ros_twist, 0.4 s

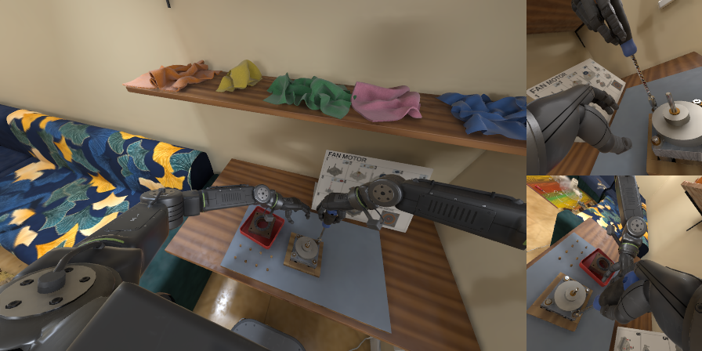R 479 -72 252, -2 -3 -100, 15 99 -3, 21, tips 13 21 104, 20 55 105, 6 54 105, -9 37 47, -18 36 43. L 519 13 141, -4 -43 -90, -51 79 -35, 49, tips 13 -8 104, 20 -70 106, 5 -70 105, -8 -34 55, -18 -33 50. Base. Camera 132 27 751, 66 23 -71, 33 -94 0

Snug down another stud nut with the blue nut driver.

right_twist: {linear: {x: -0.001, y: 0.001, z: 0.000}, angular: {x: 0.00, y: -0.02, z: -0.08}}
right_gripper: {position: 0.006}
right_thumb: {thumb_x: -0.003, thumb_y: 0.000, thumb_z: -0.002}
right_index: {index_x: 0.000, index_y: 0.000, index_z: 0.000}
right_middle: {middle_x: 0.000, middle_y: 0.000, middle_z: 0.000}
right_ring: {ring_x: 0.000, ring_y: 0.000, ring_z: 0.000}
right_little: {little_x: 0.000, little_y: 0.000, little_z: 0.000}
left_twist: {linear: {x: 0.000, y: 0.000, z: 0.000}, angular: {x: 0.00, y: 0.00, z: 0.00}}
left_gripper: {position: 0.050}
left_thumb: {thumb_x: 0.000, thumb_y: 0.000, thumb_z: 0.000}
left_index: {index_x: 0.000, index_y: 0.000, index_z: 0.000}
left_middle: {middle_x: 0.000, middle_y: 0.000, middle_z: 0.000}
left_ring: {ring_x: 0.000, ring_y: 0.000, ring_z: 0.000}
left_little: {little_x: 0.000, little_y: 0.000, little_z: 0.000}
cmd_vel: {linear: {x: 0.000, y: 0.000}, angular: {z: 0.000}}
